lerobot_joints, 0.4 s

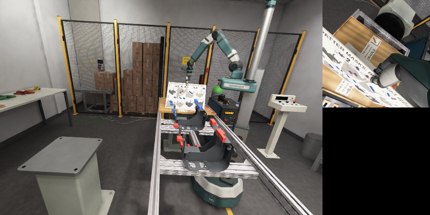R joints 11 33 112 37 61, 503 -50 259, -20 58 -79, 23 -76 -61, 0, tips 15 41 124, 21 52 126, 5 53 124. Torso joints 937. Base. Camera 50 1421 517, 43 -84 -34, -88 -48 5
{"j1.pos": 11.2, "j2.pos": 32.9, "j3.pos": 111.6, "j4.pos": 36.7, "j5.pos": 61.2, "grip.pos": 0, "thumb_x.pos": 15.0, "thumb_y.pos": 40.7, "thumb_z.pos": 123.7, "index_x.pos": 20.9, "index_y.pos": 52.3, "index_z.pos": 125.9, "middle_x.pos": 5.0, "middle_y.pos": 53.1, "middle_z.pos": 123.8, "t1.pos": 936.7, "forward.pos": 0.0, "left.pos": 0.0, "turn_left.pos": 0.0}

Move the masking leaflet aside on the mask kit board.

{"j1.pos": 12.1, "j2.pos": 30.7, "j3.pos": 109.3, "j4.pos": 41.3, "j5.pos": 60.3, "grip.pos": 0, "thumb_x.pos": 20.1, "thumb_y.pos": 74.6, "thumb_z.pos": 104.4, "index_x.pos": 18.6, "index_y.pos": 24.9, "index_z.pos": 111.1, "middle_x.pos": 5.0, "middle_y.pos": 43.5, "middle_z.pos": 118.7, "t1.pos": 936.8, "forward.pos": 0.0, "left.pos": 0.0, "turn_left.pos": 0.0}
